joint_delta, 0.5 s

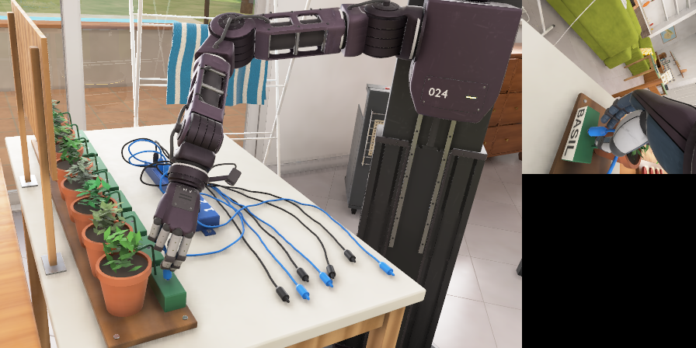R joints 75 69 -103 82 65 -25 4, 538 -415 82, 11 -28 -95, 93 37 0, 19, tips 12 23 105, 20 55 105, 6 55 106, -8 34 55, -18 33 50. Torso joints 687. Base. Camera 1164 -142 536, -89 -20 -40, -26 96 9

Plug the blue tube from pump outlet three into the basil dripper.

R502498498490521501481490t500505500i500496500m500494500r500500500l500500500
